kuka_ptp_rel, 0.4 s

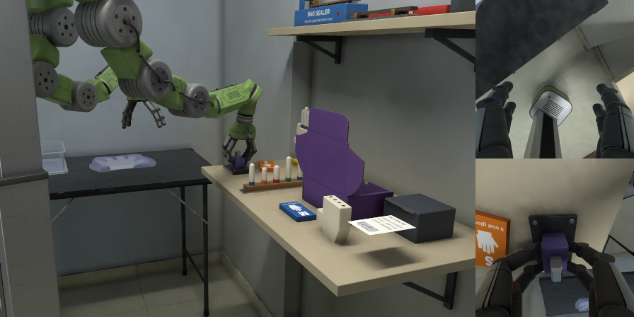R joints -15 38 17 41 50 -111 -110, 637 16 40, 2 25 -97, -95 31 6, 29, tips 18 -23 146, 18 22 146, -18 23 146, -18 -23 146. L joints 24 -30 87 63 120 152 -141, 437 341 147, 10 -2 -99, 57 -82 8, 126, tips 18 74 147, 18 -74 147, -18 -74 147, -18 74 147. Torso joints 761. Base. Camera -361 -1198 430, 62 75 -24, 77 -63 1

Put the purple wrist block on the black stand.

R: PTP_REL {A1 -0.04, A2 0.06, A3 -0.04, A4 -0.05, A5 -0.05, A6 0.05, A7 0.01}
R: GRIP(33.4)
R: SET_thumb({thumb_x 0.0, thumb_y -22.4, thumb_z 7.9})
R: SET_index({index_x 0.0, index_y 31.7, index_z 14.3})
R: SET_middle({middle_x 0.0, middle_y 30.3, middle_z 13.2})
R: SET_ring({ring_x 0.0, ring_y -31.2, ring_z 13.8})
L: PTP_REL {A1 0.07, A2 0.07, A3 -0.05, A4 -0.05, A5 0.05, A6 -0.03, A7 -0.03}
